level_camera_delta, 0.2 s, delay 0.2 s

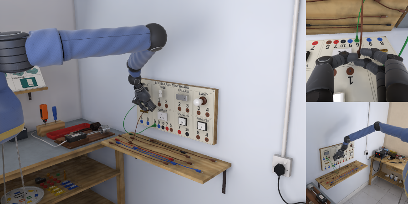R -30 520 1932, 30 83 47, -70 -14 70, 0, tips 0 -8 158, 15 17 162, -15 2 158. Base. Camera 1577, 0 24 97, 100 1 0

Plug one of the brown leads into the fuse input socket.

R533470492496492495500t500509494i500488494m500496498 B500500500
